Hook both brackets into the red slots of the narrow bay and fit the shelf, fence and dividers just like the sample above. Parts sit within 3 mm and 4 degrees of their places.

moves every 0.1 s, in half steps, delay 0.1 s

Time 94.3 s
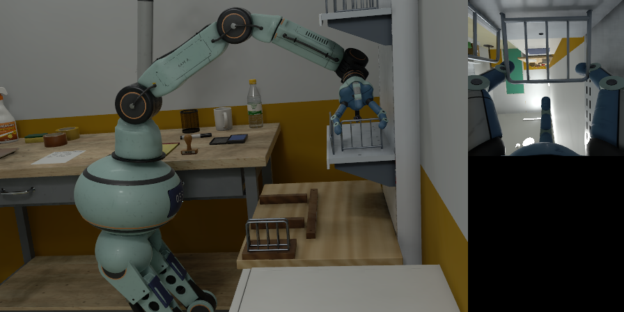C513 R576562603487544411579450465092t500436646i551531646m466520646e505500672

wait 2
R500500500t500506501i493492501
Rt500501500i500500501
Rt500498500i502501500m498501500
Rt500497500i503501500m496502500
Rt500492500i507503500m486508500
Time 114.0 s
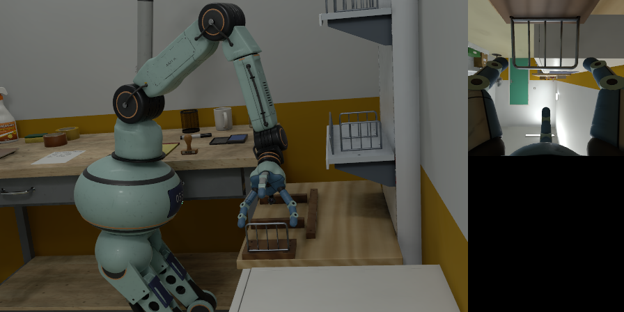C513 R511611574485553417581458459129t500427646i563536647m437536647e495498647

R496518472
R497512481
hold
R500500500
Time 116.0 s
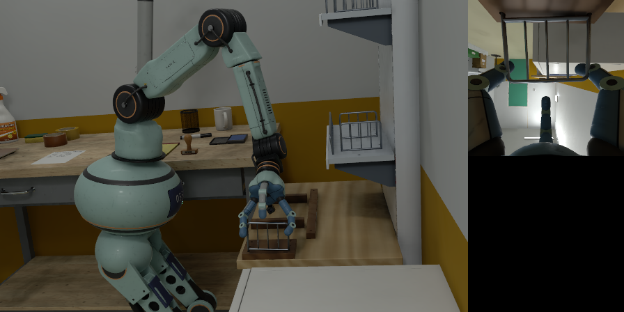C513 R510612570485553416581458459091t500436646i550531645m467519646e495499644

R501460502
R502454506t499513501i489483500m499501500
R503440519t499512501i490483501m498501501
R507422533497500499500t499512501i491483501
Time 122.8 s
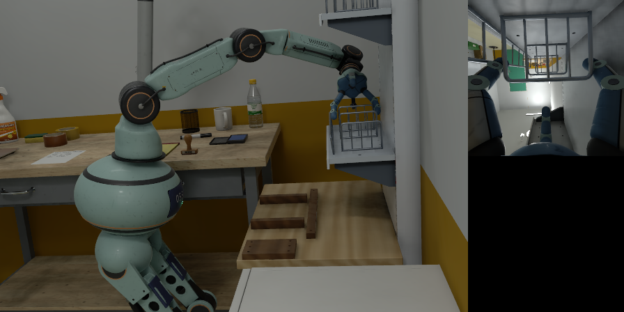C513 R586561665487542410579449465129t500427646i563536646m437536647e512515702

R498484501496500501500t500497500
R499466503491500501500
R493458504491500501500
R482460505492500503500
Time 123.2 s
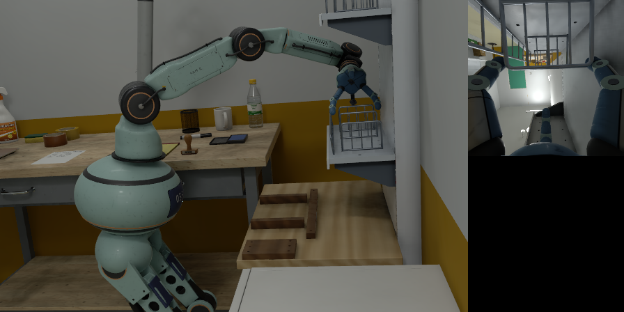C513 R585554665487537408579448467134t500425646i565538646m435537647e511513703

R457466507494500502500
R427472512
R401482517502500499500
R387496516506500498500
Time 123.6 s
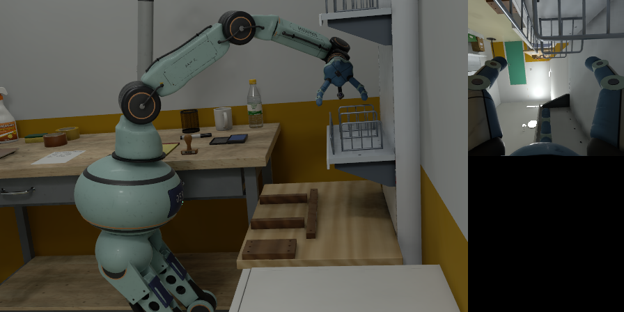C513 R571549668488536407579448469134t500425646i565538646m435537647e501496702

R396504505514488489500t500513500i489494500m510494500
R426506489522468476500
R452506474530454466500t500511500i490494500m510494500
R477506465533446459500t500505500i490494500m510494500
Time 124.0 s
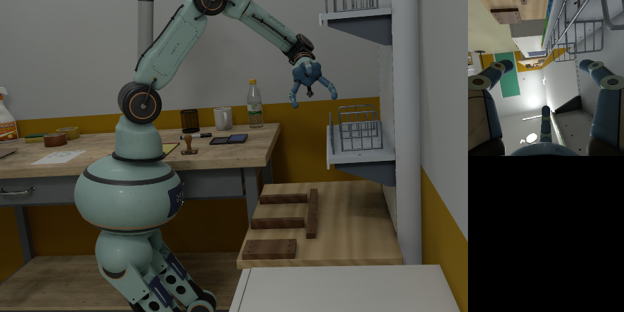C513 R555551665521550416574436481109t500438647i554532646m445531647e478472696

R491506461532442458500t500503500i489494500m510494500
R495506460532440458500t500504500i489494500m510494500
R495508460524446460500t500506500i496497500m504498500
R492512462509458466500t500508500i496497500m504498500
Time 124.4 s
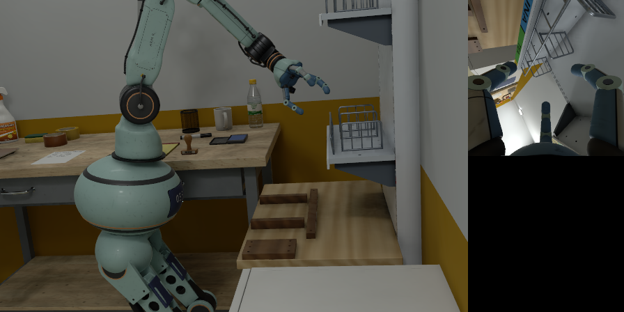C513 R554552657567549444557418495090t500443647i544526647m455526647e454460684

R501516466501466468500t500509500m504498500
R520520468509466473500t500498500i497498500m503499500
R531522470519464478500t500498500i499500500m501500500
R538524478527462483500t500502500i498499500m502499500
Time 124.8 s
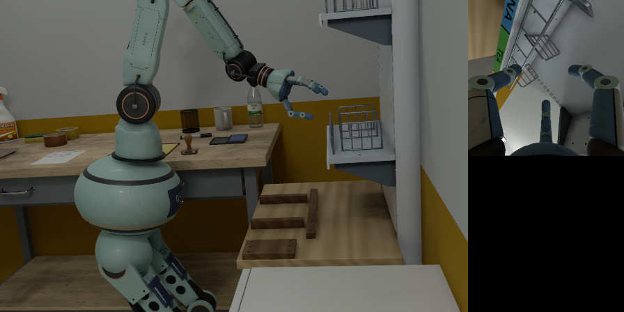C513 R558556652585539464542409500085t500445647i542524647m458525647e455460680

R536524486530464490500t500509499i492496499m508495499
R523514495518478495500t500505500i499500500m501499500
R509504499t500503500i498499500m502498500
R503498501502498499500i504502500m496502500
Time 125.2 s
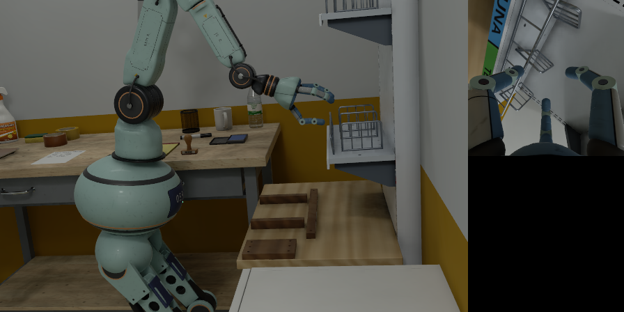C513 R563559650591539484539408494076t500452647i539523646m461522647e461463676

Ri503501500
hold
Rm499501500
hold
R504504502
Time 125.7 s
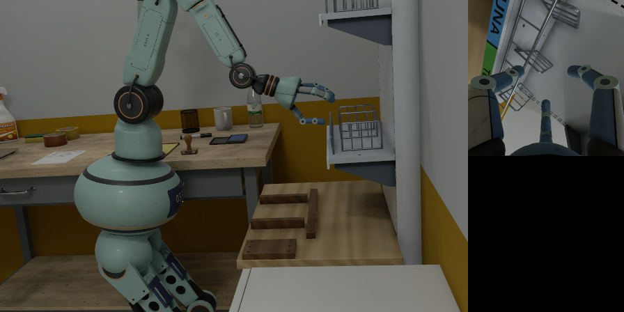C513 R563559650591539485539408494079t500452647i541524646m458524646e461463675

R510508505
R515508505
R517504501
R512502500
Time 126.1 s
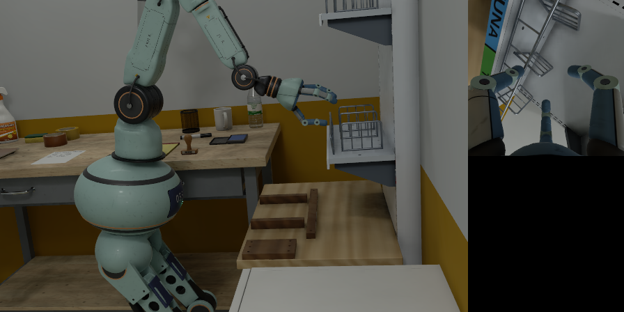C513 R566561651591539485539408494079t500452647i541524646m458524646e463464675

R504500499
hold
hold
hold
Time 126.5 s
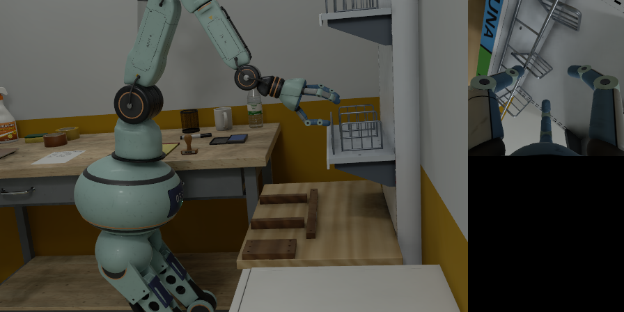C513 R567561651591539485539408494079t500452647i541524646m458524646e464464675

hold
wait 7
R502500499
hold
hold
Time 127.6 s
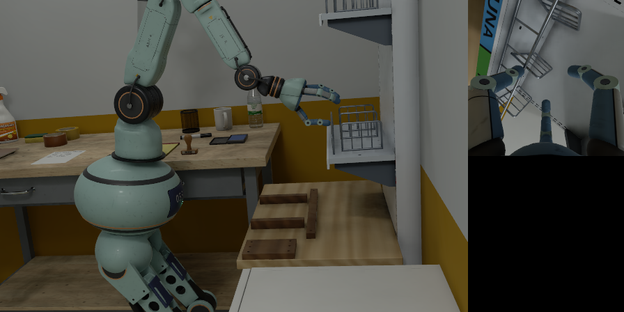C513 R567561651591539485539408494079t500452647i541524646m458524646e464464675

R503500501
hold
hold
hold
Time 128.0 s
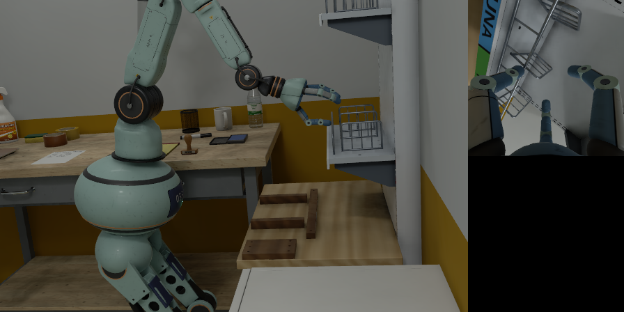C513 R567561651591539485539408494079t500452647i541524646m458524646e464464675

hold
hold
R502500499
hold
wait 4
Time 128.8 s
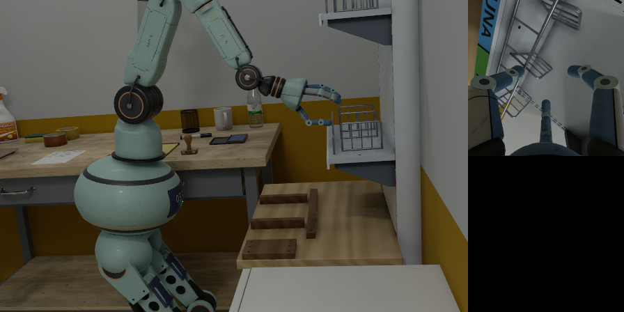C513 R567561651591539485539408494079t500452647i541524646m458524646e464464675

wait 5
R481500503
R461496506
R467480505
R485466503
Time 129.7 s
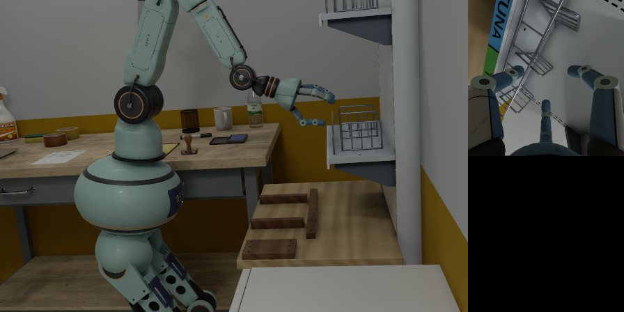C513 R562559652591539485538408494079t500452647i541524646m458524646e459462676

R494476502
hold
hold
R502500499
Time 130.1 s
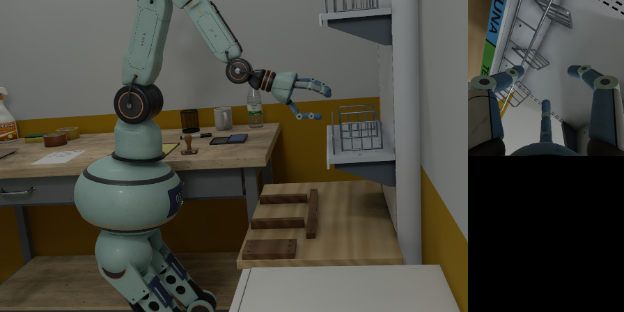C513 R561556652591539485539408494079t500452647i541524646m458524646e456461677

hold
hold
R496484472
R493470442
R502470422
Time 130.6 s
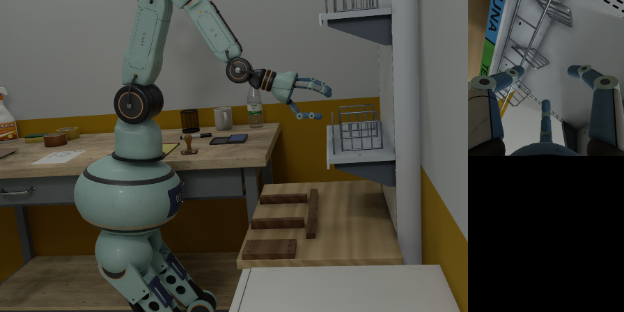C513 R560552646591539485539408494079t500452647i541524646m458524646e454460676

R519476411
R535488408
R544498410
R548500409
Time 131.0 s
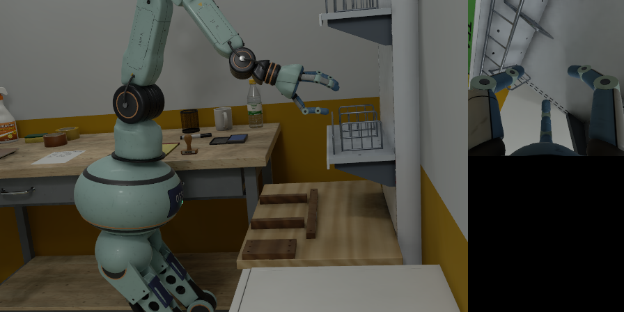C513 R567549626591539485539408494079t500452647i541524646m458524646e460463670

R548498409
R548498409
R547502415
R533516438
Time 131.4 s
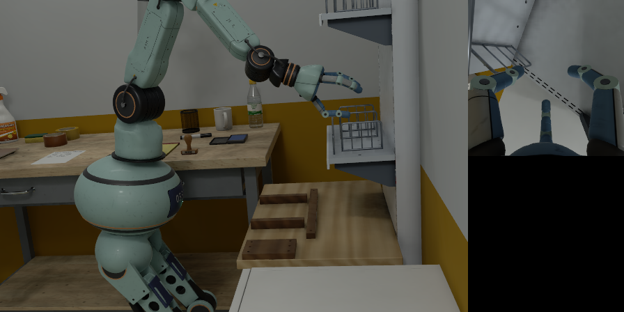C513 R576549609591540485539408494079t500452647i541524646m458524646e469470659

R519528464
R507520486
R502506496
hold
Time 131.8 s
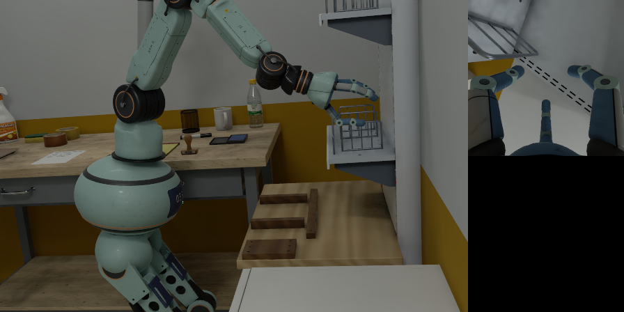C513 R580553601591539485539408494079t500452647i541524646m458524646e473473655

hold
R502502513501500497500
R502504525
R501504528
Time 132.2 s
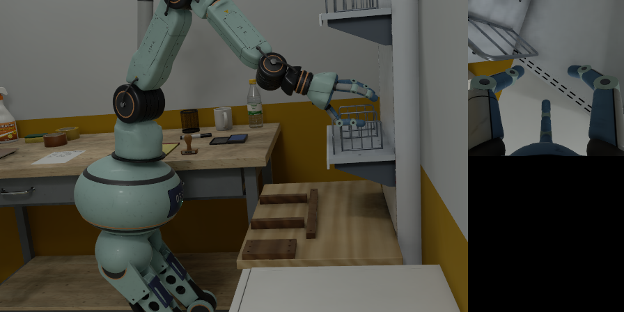C513 R580554603591538485538408493079t500452647i541524646m458524646e473473656

R503504522
R501506504
R498500487
R499478491
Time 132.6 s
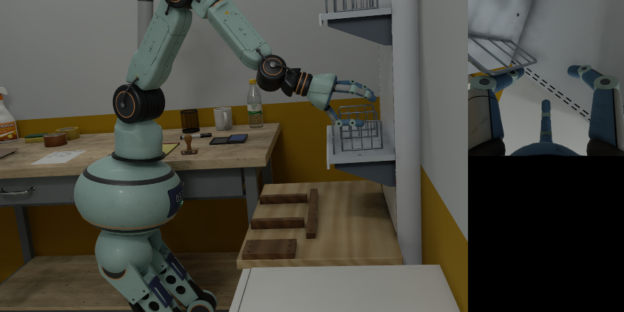C513 R580555606591538485538408493079t500452647i541524646m458524646e473473656

R502460511
R507470548
R512490581
R517498592
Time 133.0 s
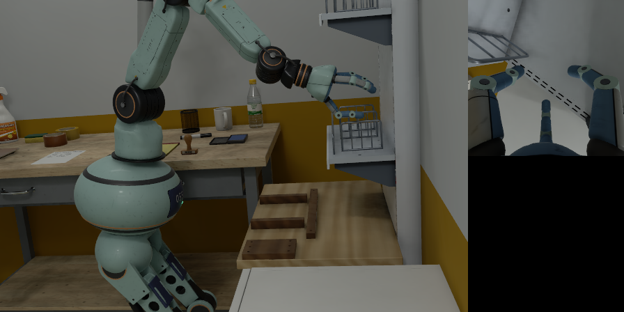C513 R581549612591538485538408493079t500452647i541524646m458524646e470469662

R515500593
R513502594
R513504587
R512518562
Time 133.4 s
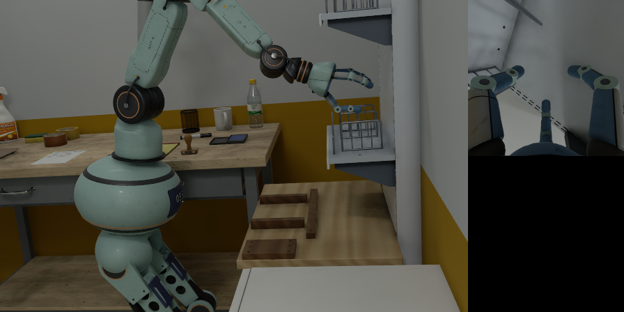C513 R585549634591538484537408493079t500452647i541524646m458524646e469467670

R506532532
R502524511
hold
hold
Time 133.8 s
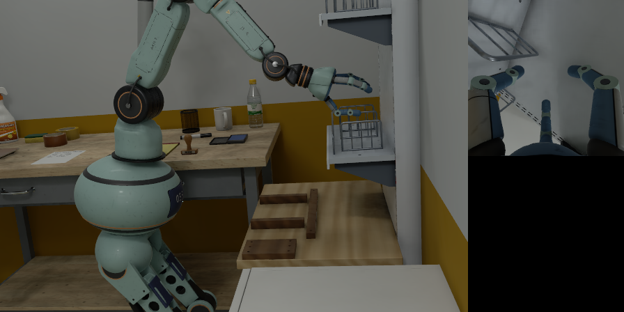C513 R586553639591538485538408493079t500452647i541524646m458524646e471468670

R500500500
hold
R503500505501500502500
R505500516499500503500
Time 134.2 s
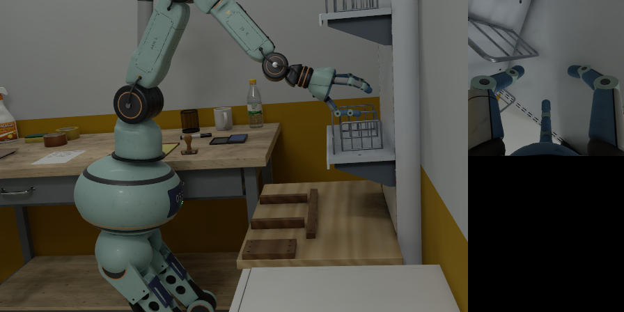C513 R586554639591539485538408493079t500452647i541524646m458524646e472468671

R506502524
R505504526
R502506513
R498504494
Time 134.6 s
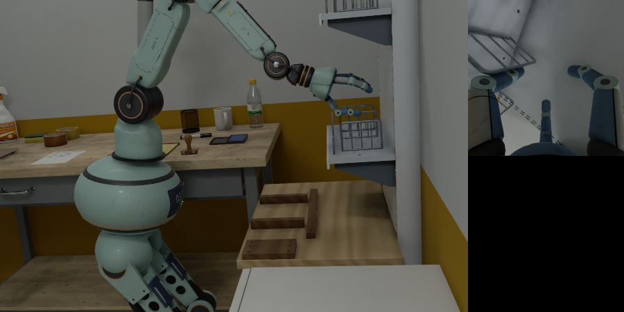C513 R587554644591539485539408494079t500452647i541524646m458524646e472468672

R498490489
R501468504
R505464537
R512480573
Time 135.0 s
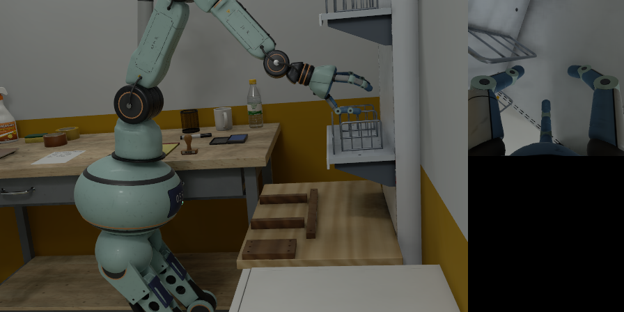C513 R587550644591539485539408494079t500452647i541524646m458524646e469467674

R517494596
R517502603
R516502602
R517502603
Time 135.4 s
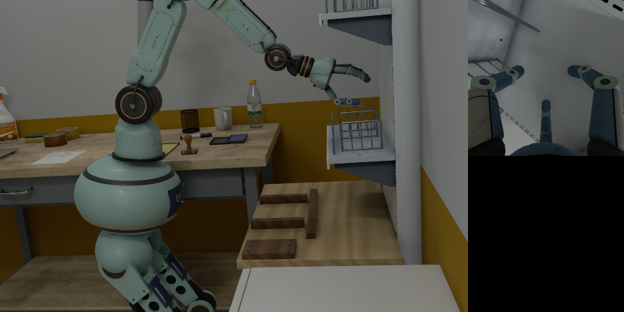C513 R591549667591539484539408494079t500452647i541524646m458524646e470466680

R515510586
R509526554
R504528524
R501514509
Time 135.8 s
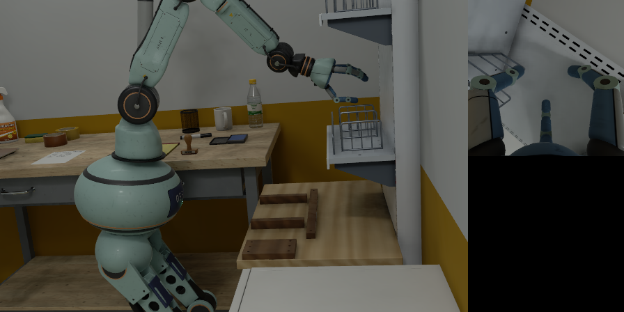C513 R593553680591539484539408494079t500452647i541524646m458524646e474469685

hold
hold
hold
R500502486501500502500
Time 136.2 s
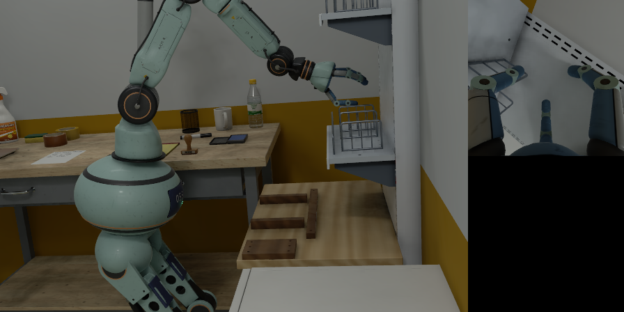C513 R593553680591539485538408494079t500452647i541524646m458524646e474469685

R497504473
R495504470
R496504476
R499504496
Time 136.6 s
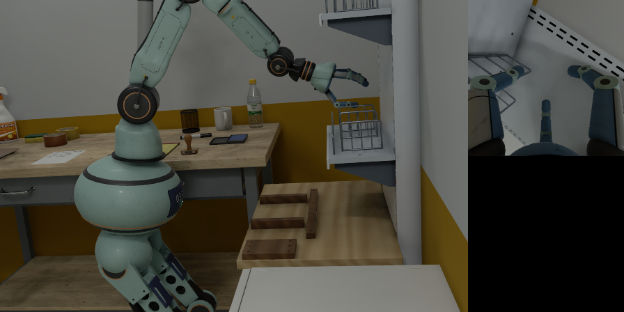C513 R592554675591540485539408493079t500452647i541524646m458524646e474469683

R502500513
R493480514500496500500
R477460501502494499500
R449468476502490499500
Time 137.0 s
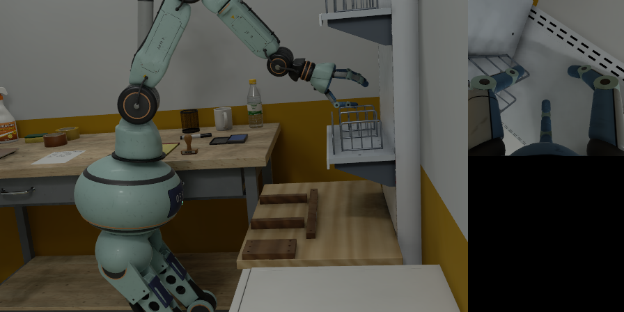C513 R590550677591539487539408494079t500452647i541524646m458524646e470466683

R425490458500486500500
R418500451500482500500
R418502451500482500500
R417502449500482500500
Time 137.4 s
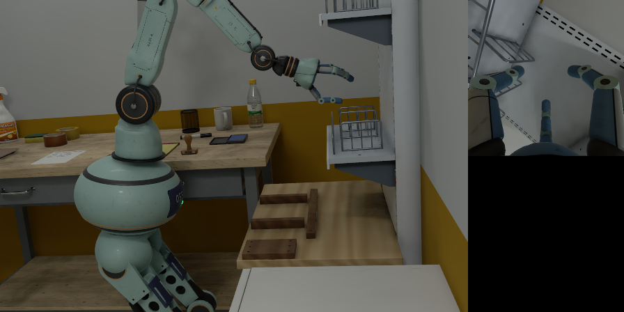C513 R573549667592539498539408499079t500452647i541524646m458524646e457461679

R418500451498484501500
R418502451498484501500
R421504451500482500500
R438510464500486500500
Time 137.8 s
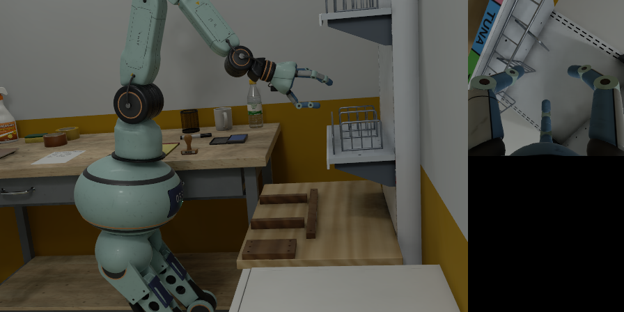C513 R555549657591539510539408504079t500452647i541524646m458524646e448459678

R460516476500492500500
R481512489500496500500
hold
hold
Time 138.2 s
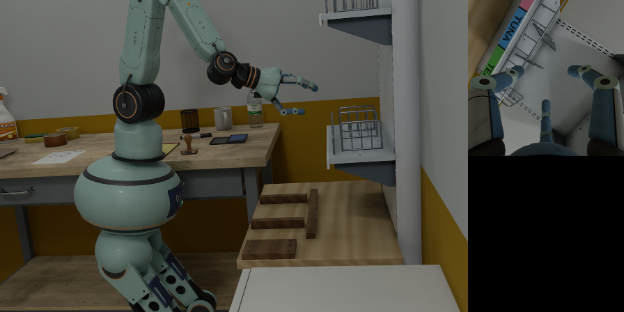C513 R549551654591539514539408505079t500452647i541524646m458524646e448459676

hold
R523494509500504500500
R549488516500510500500
R574490514498516501500
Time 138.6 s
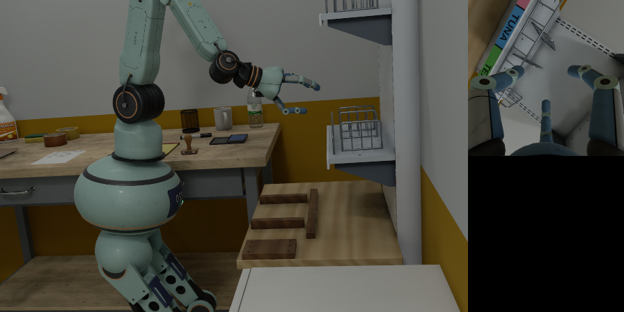C513 R556550656591539509539408503079t500452647i541524646m458524646e449459677

R588496507498520501500
R595500503499522498500
R594500501499522498500
R597498502500522500500
